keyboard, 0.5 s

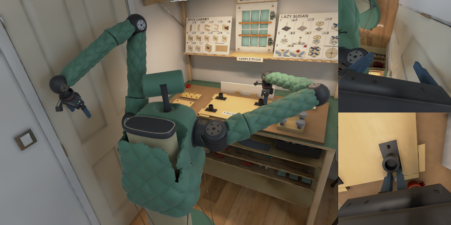R 602 924 1526, 0 100 0, 54 0 84, 12. L -553 565 1049, 3 94 34, -86 -15 48, 110. Base. Camera 991, -7 51 86, 99 14 0

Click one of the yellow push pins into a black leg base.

R> f18 x12
